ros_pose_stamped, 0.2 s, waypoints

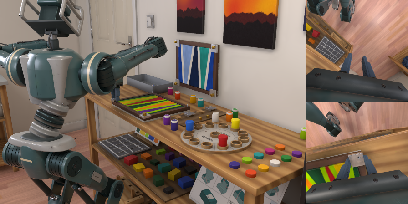R 388 -64 43, 0 0 -100, 53 85 0, 40. L 347 299 123, 0 0 -100, 1 100 0, 30. Base. Camera -1078 -998 541, 86 42 -29, 43 -90 -3
right_pose: {position: {x: 0.3884, y: -0.0636, z: 0.0429}, orientation: {x: -0.273, y: -0.962, z: -0.001, w: 0.002}}
right_gripper: {position: 0.0396}
left_pose: {position: {x: 0.3467, y: 0.2988, z: 0.1233}, orientation: {x: -0.004, y: -1.000, z: 0.000, w: 0.002}}
left_gripper: {position: 0.0300}
base: {forward: 0.0000, left: 0.0000, turn_left: 0.000}

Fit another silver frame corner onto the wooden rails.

right_pose: {position: {x: 0.3881, y: -0.0626, z: 0.0413}, orientation: {x: -0.273, y: -0.962, z: -0.001, w: 0.002}}
right_gripper: {position: 0.0005}
left_pose: {position: {x: 0.3466, y: 0.2989, z: 0.1233}, orientation: {x: -0.004, y: -1.000, z: 0.000, w: 0.002}}
base: {forward: 0.0000, left: -0.0001, turn_left: 0.000}
